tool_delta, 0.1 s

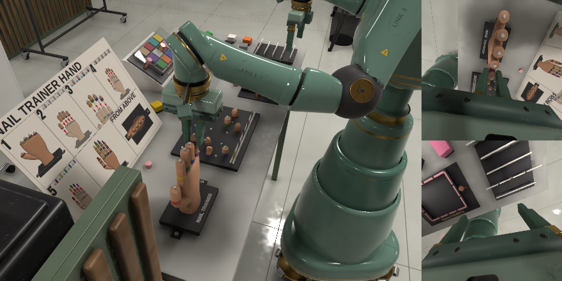R 312 586 1208, 0 100 0, 49 0 87, 110. L -32 499 567, 0 100 1, -94 0 34, 16. Base. Camera 693, 1 67 75, 100 -1 0

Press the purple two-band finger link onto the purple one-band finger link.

R500500500 L500500502500500500484 B500500500
